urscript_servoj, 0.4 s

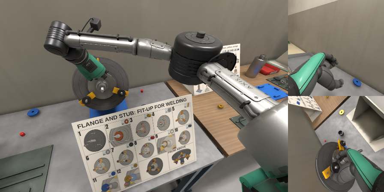R joints 95 5 -88 70 57 -96 -138, 613 8 306, 90 2 -43, -36 -52 -78, 31, tips 15 24 124, 24 69 125, 7 72 125, -10 40 60, -21 40 54. L joints 92 87 -127 100 -40 -38 -172, 534 501 164, 83 -24 -51, -47 -80 -38, 52, tips 16 -13 124, 24 -80 125, 6 -81 125, -10 -40 66, -21 -39 60. Torso joints 365. Base. Head -18 40. Camera 92 -27 565, 71 -24 -66, -31 -95 1
servoj([1.6637, 0.0802, -1.5400, 1.2282, 0.9915, -1.6820, -2.4169]) # right
rq_move(172) # right
set_thumb([0.015, 0.024, 0.124]) # right
set_index([0.024, 0.069, 0.125]) # right
set_middle([0.007, 0.072, 0.125]) # right
set_ring([-0.010, 0.040, 0.060]) # right
set_little([-0.021, 0.040, 0.054]) # right
servoj([1.6070, 1.5194, -2.2116, 1.7374, -0.7013, -0.6695, -3.0076]) # left
rq_move(117) # left
set_thumb([0.016, -0.013, 0.124]) # left
set_index([0.024, -0.080, 0.125]) # left
set_middle([0.006, -0.081, 0.125]) # left
set_ring([-0.010, -0.040, 0.066]) # left
set_little([-0.021, -0.039, 0.060]) # left
set_torso([0.365])
set_base([0.000, 0.000, 0.0000])
set_head([-0.3201, 0.7001])

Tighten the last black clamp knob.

servoj([1.4636, 0.2932, -1.2202, 1.4096, 1.0630, -1.4125, -1.8895]) # right
rq_move(211) # right
set_thumb([0.017, 0.047, 0.118]) # right
set_index([0.023, 0.057, 0.122]) # right
set_middle([0.006, 0.057, 0.121]) # right
set_ring([-0.010, 0.041, 0.057]) # right
set_little([-0.021, 0.041, 0.052]) # right
servoj([1.6065, 1.5183, -2.2117, 1.7356, -0.7017, -0.6691, -3.0061]) # left
rq_move(116) # left
set_thumb([0.015, -0.014, 0.124]) # left
set_index([0.024, -0.081, 0.125]) # left
set_ring([-0.010, -0.040, 0.065]) # left
set_little([-0.022, -0.039, 0.059]) # left
set_base([0.000, 0.000, 0.0001])
